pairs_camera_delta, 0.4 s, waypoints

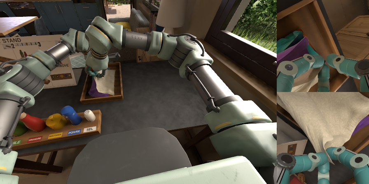R -217 -96 511, -44 35 83, 1 92 -38, 0, tips 0 -1 139, 9 8 148, -7 6 147. L -275 -206 705, 5 16 99, -23 -96 17, 5, tips 0 15 147, 8 -3 146, -8 -3 146. Base. Head -10 48. Camera 478, 0 -66 -75

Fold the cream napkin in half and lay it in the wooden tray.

R: position x=+14 y=+13 z=+18 rotation rx=+0.7 ry=+3.7 rz=-3.3 thumb thumb_x=+0 thumb_y=+6 thumb_z=-4 index index_x=-6 index_y=-6 index_z=-4 middle middle_x=+4 middle_y=-3 middle_z=-3 | L: position x=+0 y=+0 z=+0 grip=-5 thumb thumb_x=+0 thumb_y=-1 thumb_z=+0 index index_x=-4 index_y=+0 index_z=-2 middle middle_x=+3 middle_y=+1 middle_z=-1 | base forward=+0 left=+0 turn_left=+0.0 | head pan=-0.1 tilt=+0.0
